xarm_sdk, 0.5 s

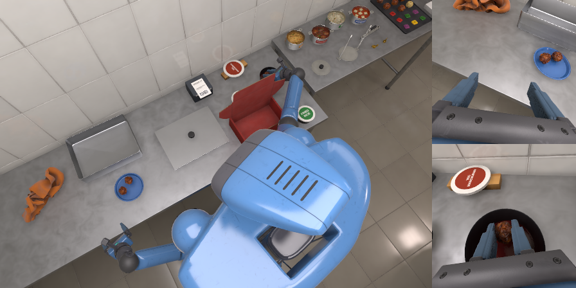R 583 -653 42, 75 14 -64, 19 -98 0, 30. L 364 501 108, 76 8 -64, 11 -99 0, 94. Base. Camera -59 216 1496, 31 -23 -92, -63 -77 -2
right.set_servo_cartesian([583.0, -652.8, 41.8, -179.8, -49.8, 10.6])
right.set_gripper_position(268)
left.set_servo_cartesian([364.3, 501.3, 108.1, 179.9, -50.0, 6.5])
left.set_gripper_position(850)
base.move(0.0, 0.0, 0.0)

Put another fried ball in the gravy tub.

right.set_servo_cartesian([583.1, -652.9, 39.4, -179.8, -49.8, 10.6])
right.set_gripper_position(403)
left.set_servo_cartesian([364.2, 501.7, 107.9, 179.8, -50.0, 6.5])
base.move(0.0, 0.1, 0.0)
